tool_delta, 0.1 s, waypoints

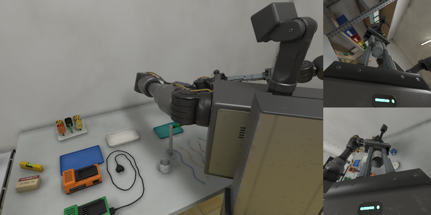R 412 345 888, -85 30 43, 52 45 72, 32. L 387 356 899, 85 -34 -40, -51 -72 -48, 34. Base. Camera 636, 0 49 87, 100 1 0

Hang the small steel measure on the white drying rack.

R500500500499499501524 L500500500500499500467 B500500499
